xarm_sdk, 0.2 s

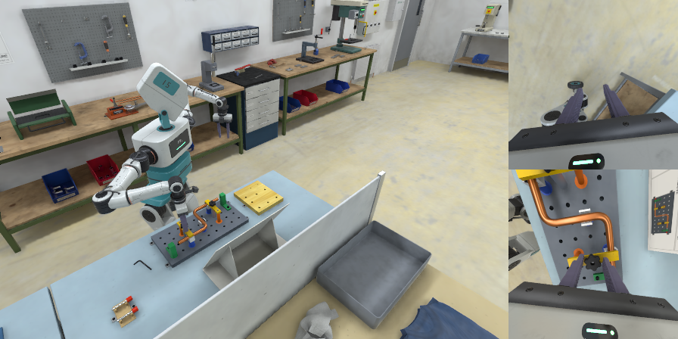R 348 -373 121, 0 0 -100, 66 -75 0, 45. L 201 470 183, 0 0 -100, 98 17 0, 50. Base. Camera 1021 -1233 1147, -27 78 -56, 95 32 -2
right.set_servo_cartesian([348.2, -373.1, 121.1, -179.9, 0.1, 41.3])
right.set_gripper_position(302)
left.set_servo_cartesian([201.5, 469.9, 183.0, 179.9, 0.1, 100.0])
left.set_gripper_position(332)
base.move(0.0, 0.0, 0.0)

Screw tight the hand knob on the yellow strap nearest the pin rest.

right.set_servo_cartesian([348.2, -373.1, 121.1, -179.9, 0.1, 70.3])
